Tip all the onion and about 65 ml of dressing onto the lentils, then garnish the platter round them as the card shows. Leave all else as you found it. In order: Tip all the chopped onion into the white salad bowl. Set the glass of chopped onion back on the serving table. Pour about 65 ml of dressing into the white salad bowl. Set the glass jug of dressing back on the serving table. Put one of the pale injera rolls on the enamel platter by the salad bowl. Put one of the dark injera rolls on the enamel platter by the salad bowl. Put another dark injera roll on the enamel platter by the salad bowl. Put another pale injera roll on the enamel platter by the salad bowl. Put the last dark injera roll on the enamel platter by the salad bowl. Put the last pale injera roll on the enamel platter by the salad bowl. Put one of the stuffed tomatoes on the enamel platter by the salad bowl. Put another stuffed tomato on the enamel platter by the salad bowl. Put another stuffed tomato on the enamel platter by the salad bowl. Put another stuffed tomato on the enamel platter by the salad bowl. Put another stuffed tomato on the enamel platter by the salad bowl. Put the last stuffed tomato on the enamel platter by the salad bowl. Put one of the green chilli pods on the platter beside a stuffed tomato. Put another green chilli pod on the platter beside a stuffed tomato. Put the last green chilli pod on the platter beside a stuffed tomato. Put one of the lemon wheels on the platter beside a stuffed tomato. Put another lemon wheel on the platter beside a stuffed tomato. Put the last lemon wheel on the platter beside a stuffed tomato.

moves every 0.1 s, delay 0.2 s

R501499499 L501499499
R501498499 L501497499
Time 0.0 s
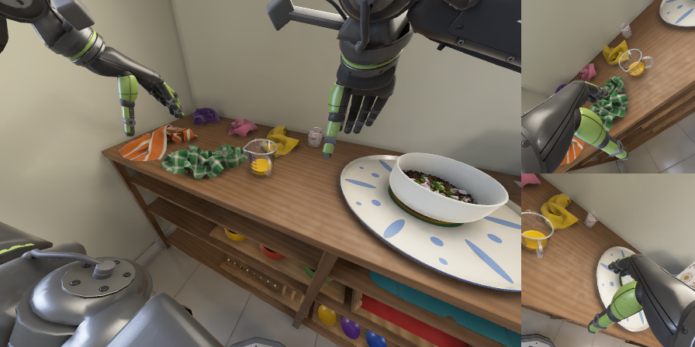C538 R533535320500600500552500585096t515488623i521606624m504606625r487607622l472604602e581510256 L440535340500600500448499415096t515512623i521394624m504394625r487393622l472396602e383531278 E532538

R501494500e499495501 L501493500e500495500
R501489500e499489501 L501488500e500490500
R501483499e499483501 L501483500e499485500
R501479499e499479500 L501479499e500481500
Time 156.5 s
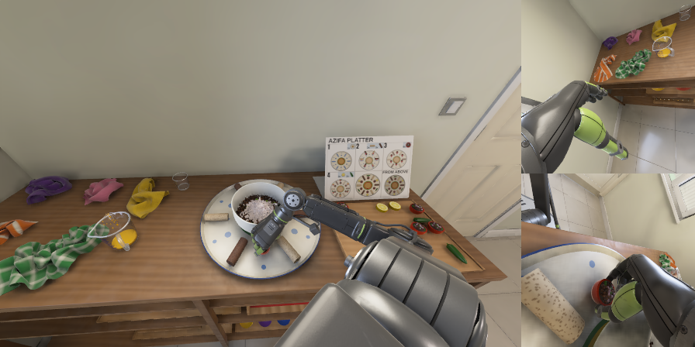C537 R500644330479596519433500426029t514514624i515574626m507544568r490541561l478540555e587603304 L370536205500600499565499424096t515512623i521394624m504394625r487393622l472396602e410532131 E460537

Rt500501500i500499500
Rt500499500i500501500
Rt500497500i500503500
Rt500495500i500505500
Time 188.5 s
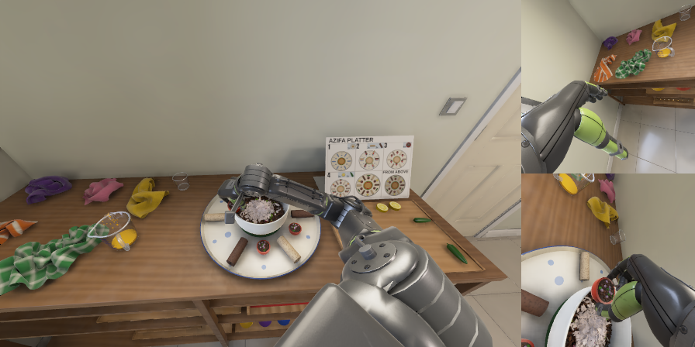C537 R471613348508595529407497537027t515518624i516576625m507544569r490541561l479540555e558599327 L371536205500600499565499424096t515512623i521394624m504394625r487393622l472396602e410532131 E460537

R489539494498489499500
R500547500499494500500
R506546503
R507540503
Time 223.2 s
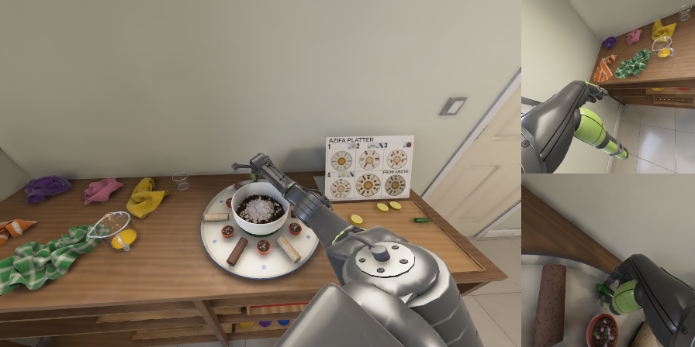C537 R492646419500600500495500600006t515532625i516563626m507544566r490541559l478541554e537597331 L371536205500600499565499424096t515512623i521394624m504394625r487393622l472396602e410532131 E460537

hold
R502499499
hold
R502500499
hold
R501499499t502506498
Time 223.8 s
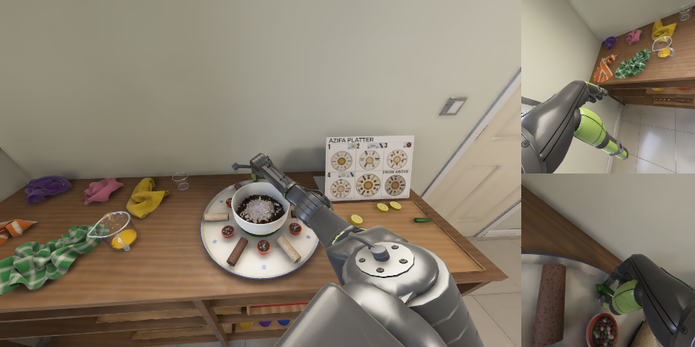C537 R492646419500600500495500600006t515532625i516563626m507544566r490541559l478541554e537598331 L371536205500600499565499424096t515512623i521394624m504394625r487393622l472396602e410532131 E460537

hold
Rt501503499i500497499
Rt499500500i500499500
Rt499498500i500502500
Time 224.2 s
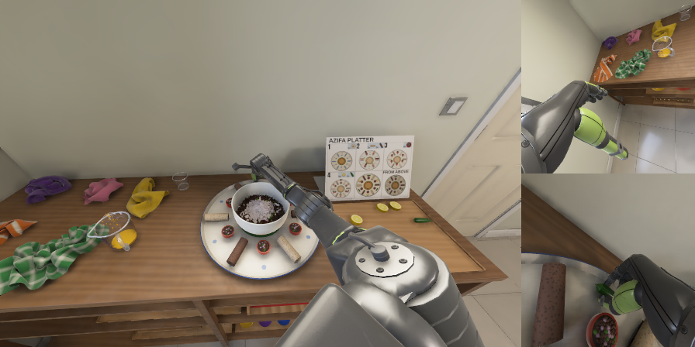C537 R492646419500600500495500600006t516532624i516563626m507544566r490541559l478541554e537598331 L371536205500600499565499424096t515512623i521394624m504394625r487393622l472396602e410532131 E460537

Rt499496500i500504500
Rt500493500i500506500m500500502r500500501l500499501
Rt500495500i500504500m500499503r500500502
Rt500497500i500501500m500498504l500500502
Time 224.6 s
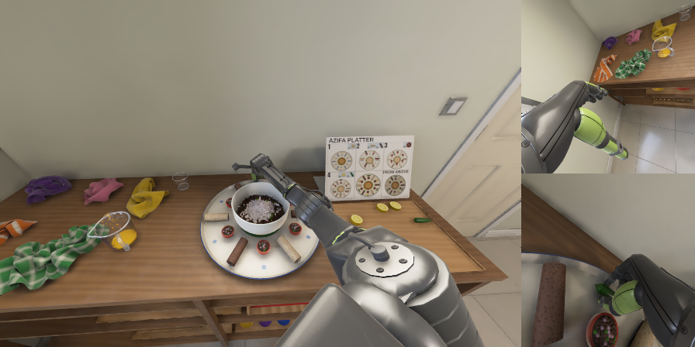C537 R492646419500600500495500600011t515529625i515566626m507544566r490541559l478541554e537598331 L371536205500600499565499424096t515512623i521394624m504394625r487393622l472396602e410532131 E460537

Ri500499500m500500506r500500502l500500502
R501494499r500500502
R501485499m500500502r500500502l500500502
R507476498m499501502r500500502
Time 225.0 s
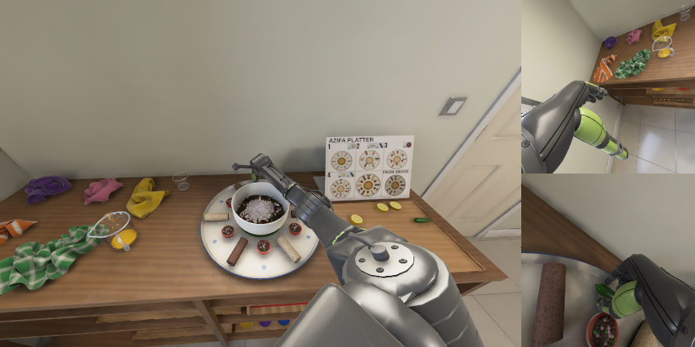C537 R492645418500600500495500600015t515525625i516569626m507543573r490541561l478540556e537598331 L371536205500600499565499424096t515512623i521394624m504394625r487393622l472396602e410532131 E460537

R520471494500500499500r500500502l500500502
R533474489r500500502e537497498
R544482485500500498500r500500502l501500501
R550490483499500498500l501499501
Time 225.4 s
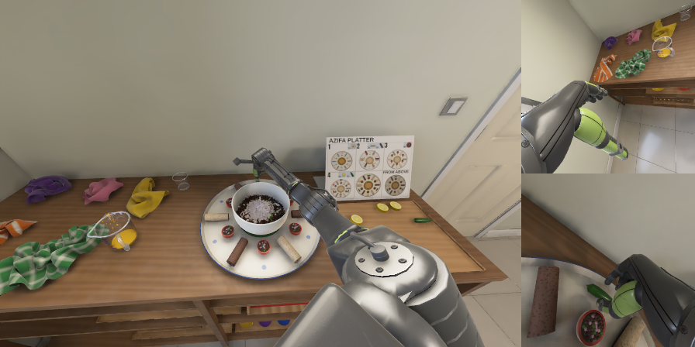C537 R498636417501600501495499600016t515525625i516569626m506544574r490541564l478540558e547596331 L371536205500600499565499424096t515512623i521394624m504394625r487393622l472396602e410532130 E460537

R551492482499500498500r500499501
R550492483500501498500r500499501
R550493483500501497500
R551494483
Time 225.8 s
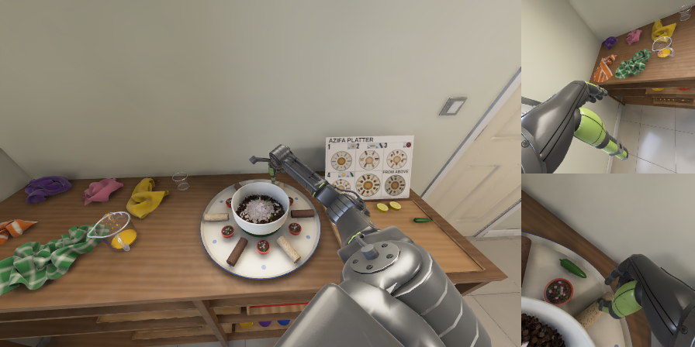C537 R521631409504600501496499600016t515525625i516569626m506544574r490541566l479539559e568595325 L370536205500600499565499424096t515512623i521394624m504394625r487393622l472396602e410532131 E460537

R551495482499500498500
R550496482499500497500
R549496482500501497500e536483476
R549497482500501498500e529496471
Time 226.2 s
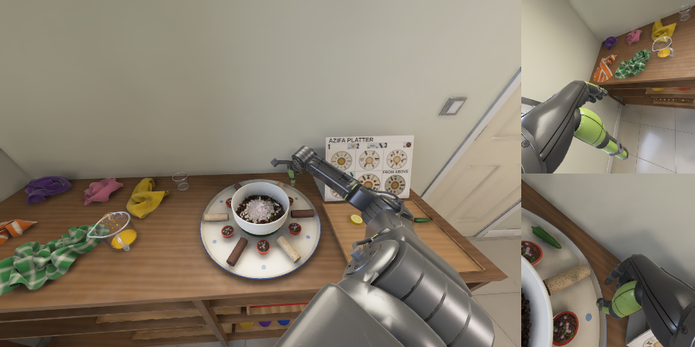C537 R542629402508600501496500600016t515525625i516569626m506544574r490540566l479539559e587586317 L370536205500600499565499424096t515512623i521394624m504394625r487393622l472396602e410532131 E460537

R550499482499500497500e523505469
R551499483499500497500e518509469
R552499483500501497500e515512468
R552499483500501497500
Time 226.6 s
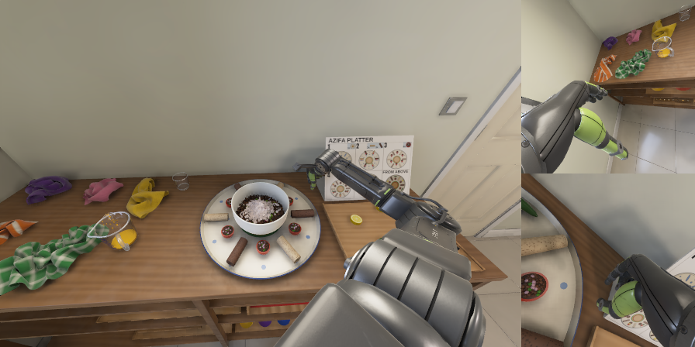C537 R561628395511599501496500600016t515525625i516569626m506544574r490540566l479539559e598587304 L370536205500600499565499424096t515512623i521394624m504394625r487393622l472396602e410532131 E460537

R551499483500501497500
R550499483500501497500
R549500483500501497500
R549500483500501497500
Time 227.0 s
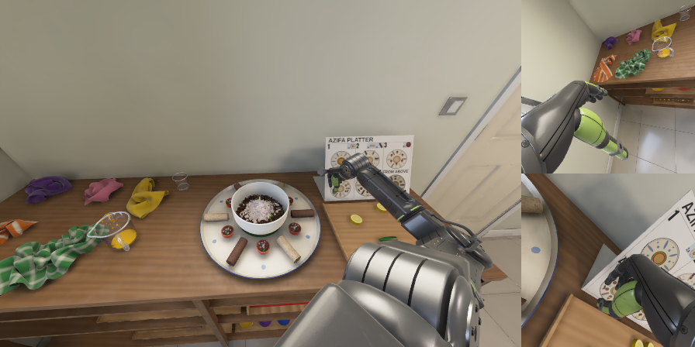C537 R586628387515599501497499600016t515525625i516569626m506544574r490540566l479539559e602592291 L370536205500600499565499424096t515512623i521394624m504394625r487393622l472396602e409532131 E460537

R550501483499501497500
R550501483499500497500e507498480
R549501483500500497500e506497481
R549501483500501497500e505497483
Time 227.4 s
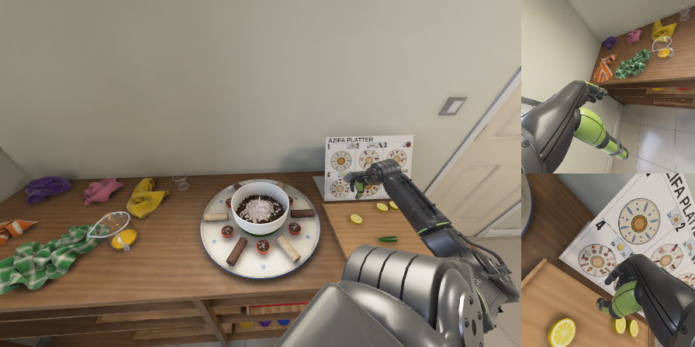C537 R608629380519598500498500600016t515525625i516569626m506544574r490540566l479539559e605593282 L370535205500600499565499424096t515512623i521394624m504394625r487393622l472396602e409532131 E460537

R549501483500501497500
R549502483500501497500
R549502484
R549503484500500497500
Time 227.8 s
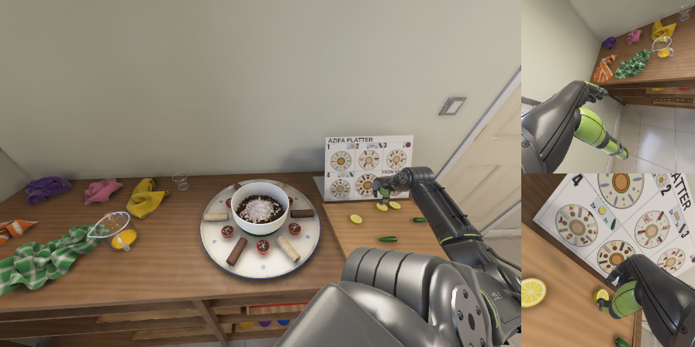C537 R627629373522598500499500600016t515525625i516569626m506544574r490540566l479539559e607592276 L370536205500600499565499424096t515512623i521394624m504394625r487393622l472396602e409532131 E460537

R549503483500500497500
R548503483500501497500
R546503485500501497500
R537506488
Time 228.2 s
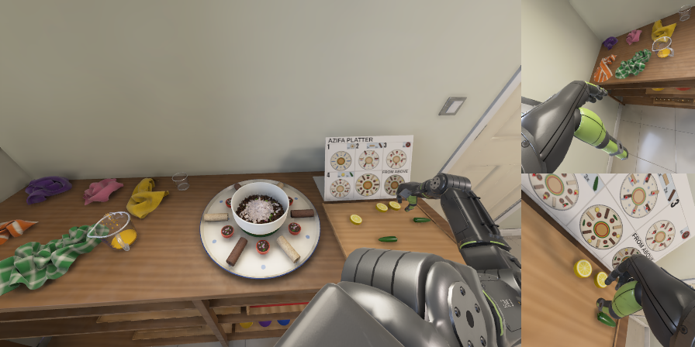C537 R649631366525597501500500600016t515525625i516569626m506544574r490540566l479539559e608590275 L370536205500600499565500424096t515512623i521394624m504394625r487393622l472396602e409532131 E460537

R522510493500500498500
R509511497
R502506499
hold
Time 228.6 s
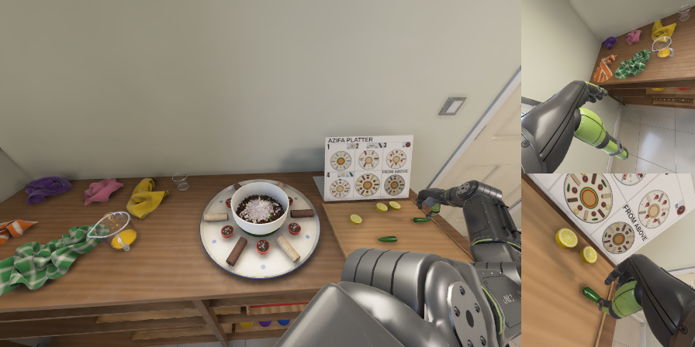C537 R662635362527596500500500600016t515525625i516569626m506544574r490540566l479539559e607589278 L370536205500600499565499424096t515512623i521394624m504394625r487393622l472396602e409532131 E460537

hold
hold
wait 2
R497499501
hold
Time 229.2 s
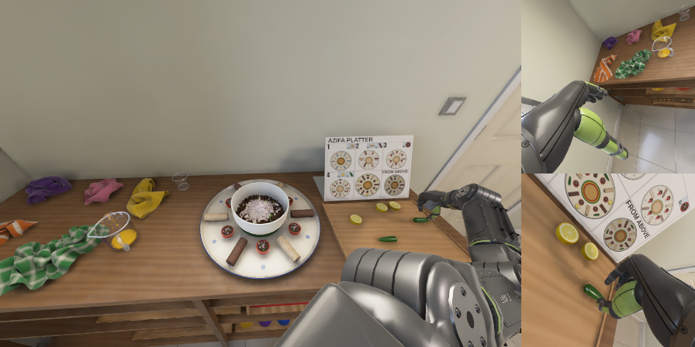C537 R663636361528596500500500600016t515525625i516569626m506544574r490540566l479539559e607589277 L370536205500600499565499424096t515512623i521394624m504394625r487393622l472396602e409532131 E460537

hold
hold
R499503501t499497500i499503500
R498509501
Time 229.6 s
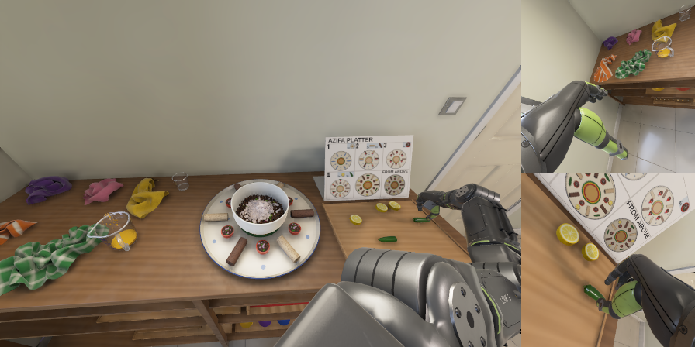C537 R662636361528596500500500600016t515525625i516569626m506544574r490540566l479539559e607589277 L370536205500600499565499424096t515512623i521394624m504394625r487393622l472396602e409532131 E460537

R498512501
R499514500t500499500
R499515500
R499514500
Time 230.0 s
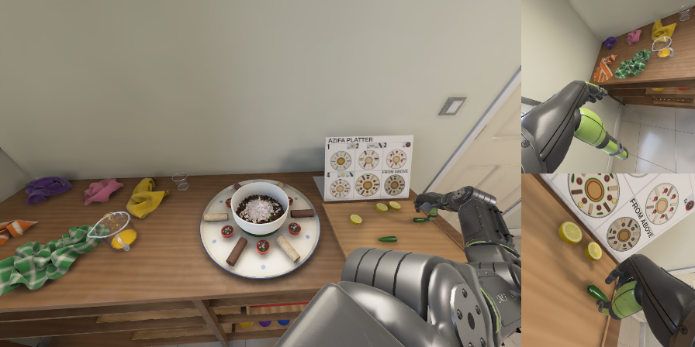C537 R662641362528596500500500600020t515523625i515571626m506544575r490540566l479539559e606591278 L370536205500600499565499424096t515512623i521394624m504394625r487393622l472396602e409532131 E460537

R499508501
R499502500
hold
hold
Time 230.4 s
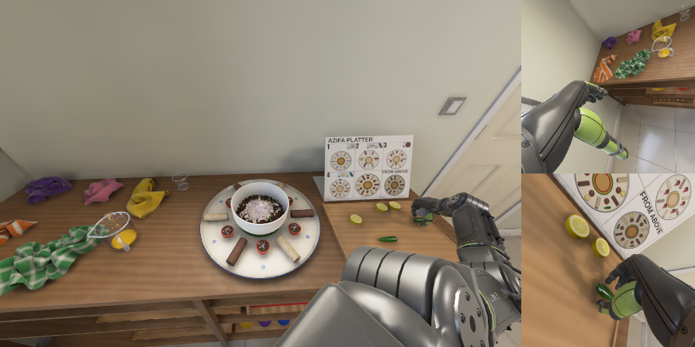C537 R662646362527596500500500600020t515522625i515571626m506544575r490540566l479539559e605593279 L370536205500600499565499424096t515512623i521394624m504394625r487393622l472396602e409532131 E460537

R499499501t500506500i500493500
R499500501
Rt500506500i500493500
Rt500505500i500493500
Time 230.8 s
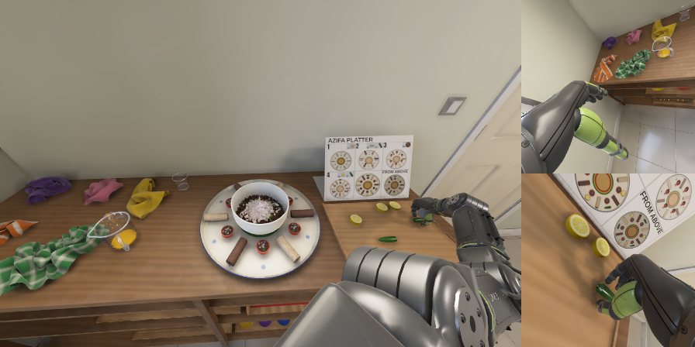C537 R662646362528596500500500600016t515525625i515568626m506544574r490540566l479539559e605593279 L370536205500600499565499424096t515512623i521394624m504394625r487393622l472396602e409532131 E460537

R499499500t500505500i501493500
Rt500505500i501493500
Rt500504499i501494498m500500499
R499498500t501506498i501493497m500500497r500500497l500500498
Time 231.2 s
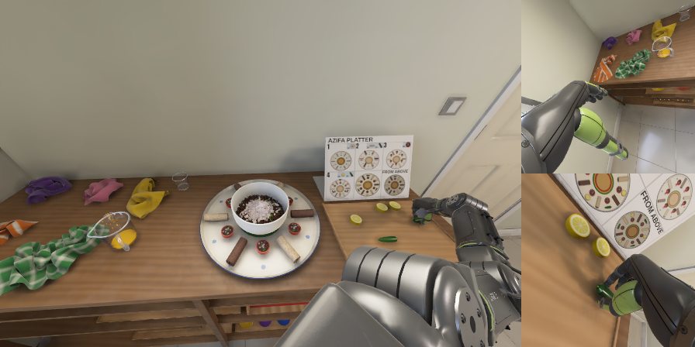C537 R662646362528596500500500600008t515530625i515562627m506544575r490540566l479539559e605593279 L370536205500600499565499424096t515512623i521394624m504394625r487393622l472396602e409532131 E460537

R499489500
R497479499500499500500m500500497r500500497l501500497
R490473494500494500500m500500497r500500497
R481474487500488500500m500500497r500500497l501501498
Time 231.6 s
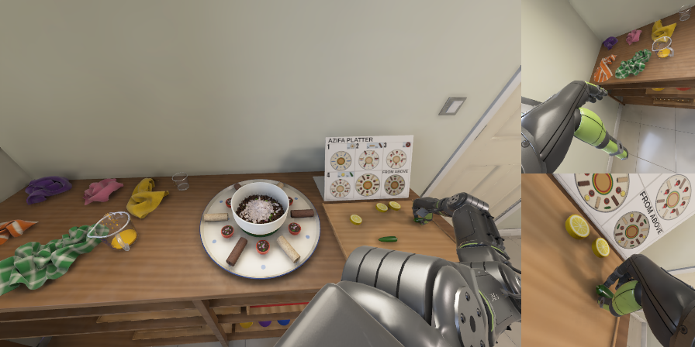C537 R662642362528596501500500600008t515530625i516561625m506544572r490540563l479539557e606592278 L370536205500600499565499424096t515512623i521394624m504394625r487393622l472396602e409532131 E460537

R474483483500484500500
R471493481500482500500m500500497r500501498l500501498
R470498481500481500500e494512477
R470500481500481500500e492514480
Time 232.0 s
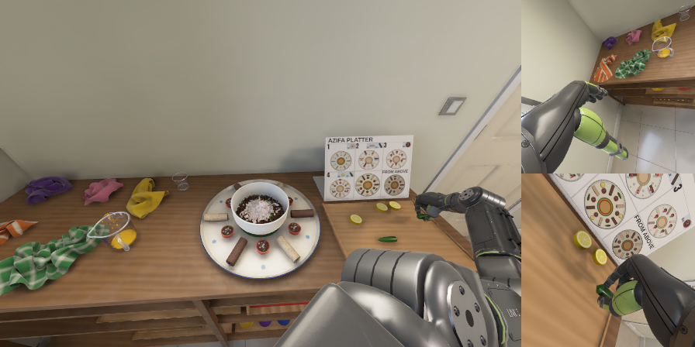C537 R654634356527596506482499598008t515530625i516561625m506544569r490540561l479540555e607593267 L370536205500600499565499424096t515512623i521394624m504394625r487393622l472396602e409532131 E460537

R470500482500481500500e493511481
R470501481499480500500
R470500481499480501500
R469500481500481501500
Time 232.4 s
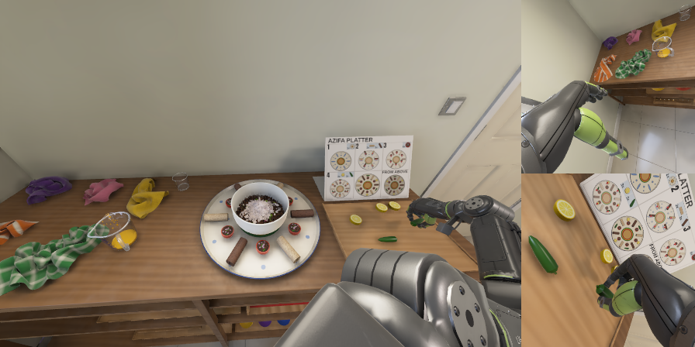C537 R640635347526596514452500588008t515530625i516561625m506544567r490541559l479541554e604597258 L370536205500600499565499424096t515512623i521394624m504394625r487393622l472396602e409532131 E460537

R468500481500481501500
R467500482500481501500
R466500483499481500500
R464500483499481500500e491510489
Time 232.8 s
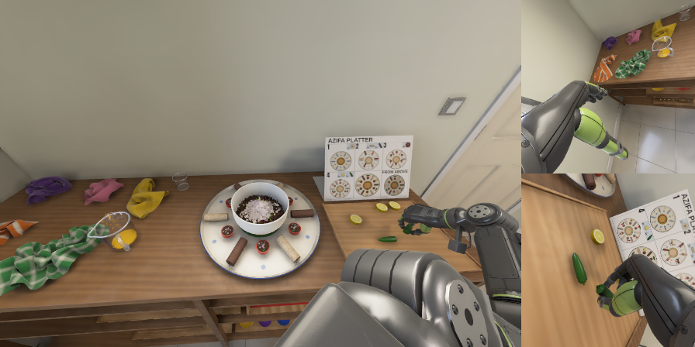C537 R628635340521596520432500573008t515530625i516561625m506544567r490541559l479541554e602599251 L370536205500600499565499424096t515512623i521394624m504394625r487393622l472396602e409532131 E460537

R461501484500481501500e487515492
R459501485500481501500e489512491
R456500485500481501500
R454500485499481500500
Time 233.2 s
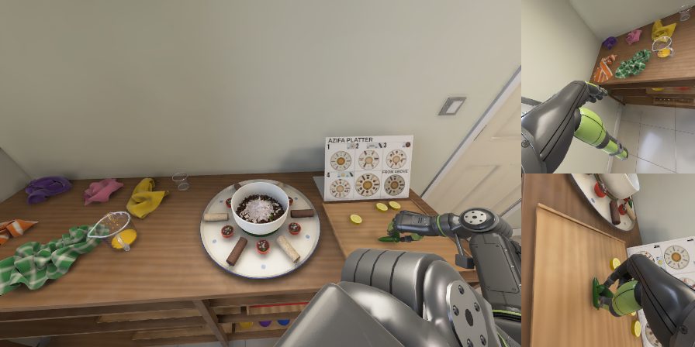C537 R613635333515596525414500551008t515530625i516561625m506544567r490541559l479541554e597604246 L370536205500600499565499424096t515512623i521394624m504394625r487393622l472396602e409532131 E460537

R451500487499481500500
R449500488499482501500
R447500490500483501500
R446500491500484501500
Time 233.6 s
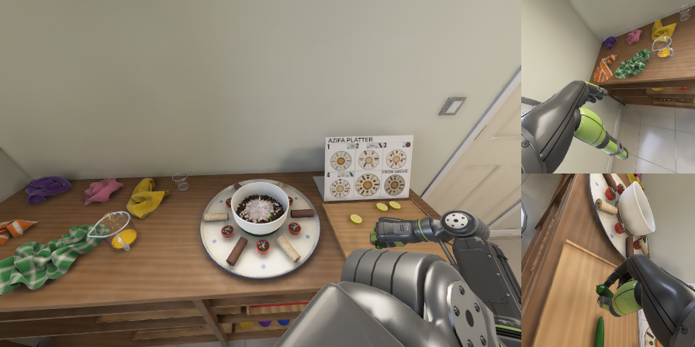C537 R592635326508596527403501525008t515530625i516561625m506544567r490541559l479541554e595605242 L370536205500600499565499424096t515512623i521394624m504394625r487393622l472396602e409532132 E460537

R446500493500485501500
R447500494500485501500
R447500495499486500500
R446500495499486500500
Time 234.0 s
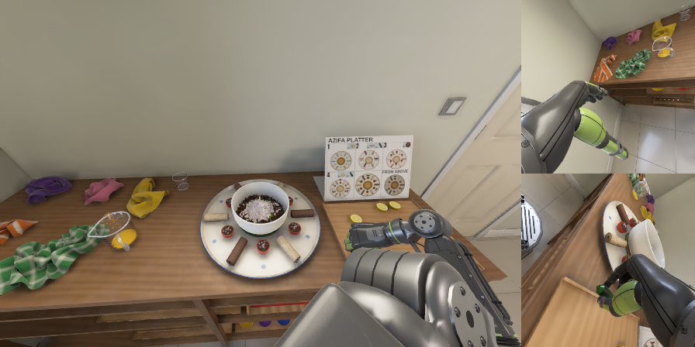C537 R569635322501596529400501502008t515530625i516561625m506544567r490541559l479541554e593608242 L370536205500600499565499424096t515512623i521394624m504394625r487393622l472396602e409532131 E460537

R446500495500486501500
R446500496500486501500e495511522
R446500498500487501500e499508529
R446500500500488500500e501506536
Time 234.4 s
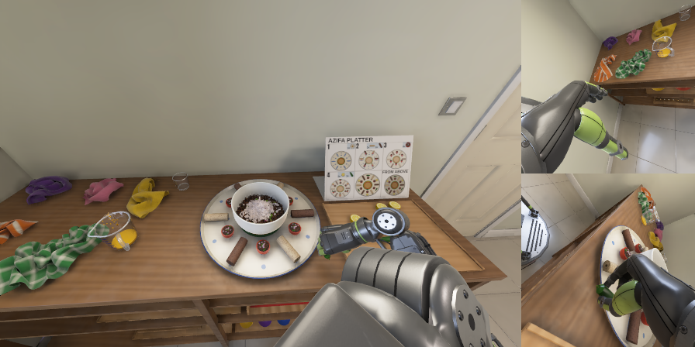C537 R543635319495596528402501478008t515530625i516561625m506544567r490541559l479541554e592611250 L370536205500600499565499424096t515512623i521394624m504394625r487393622l472396602e409532131 E460537

R446500501500489500500
R446500503500490501500
R446500506499491501500
R446500508499492501500
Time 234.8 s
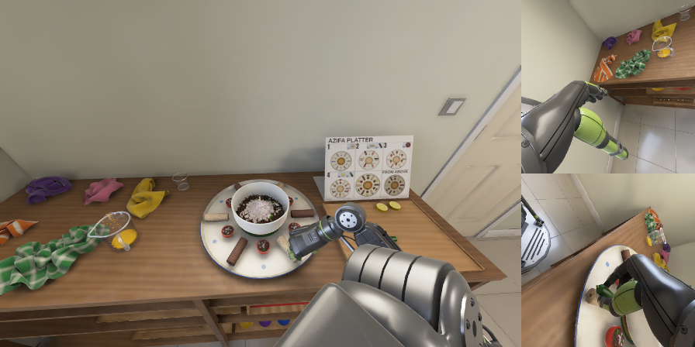C537 R522636319491596527407501464008t515530625i516561625m506544567r490541559l479541554e590615267 L370536205500600499565499424096t515512623i521394624m504394625r487393622l472396602e410532131 E460537

R447500511500493501500e468513548
R447500513500494501500t501506498i500495499m500500499r499501499e461514543
R447500515500496501500e456511540
R447500517500497501500e454509536
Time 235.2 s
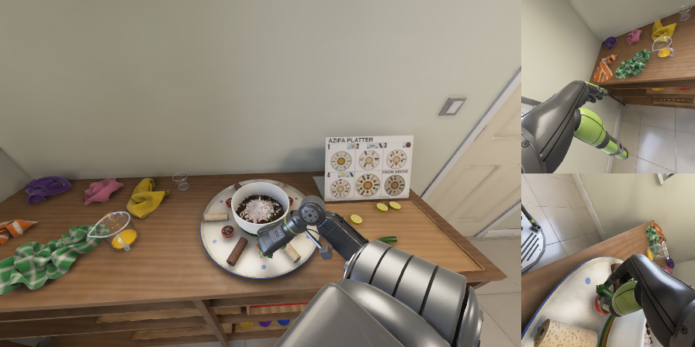C537 R499636322488596525412501453008t515530625i516561625m506544567r490541559l479541554e577620288 L370536205500600499565499424096t515512623i521394624m504394625r487393622l472396602e410532131 E460537

R448500518500497501500e451506531
R449499518500497501500e450504527
R449499519500497501500e450501523
R451502518500498501500
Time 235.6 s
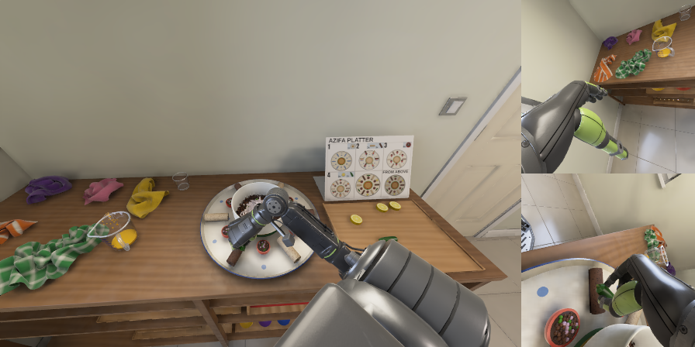C537 R474636329486596524415501448007t516530624i515561626m506545566r490542559l479541554e557622302 L371536205500600499565499424096t515512623i521394624m504394625r487393622l472396602e410532131 E460537

R462511514500498501500
R476520509
R490522504
R498519501
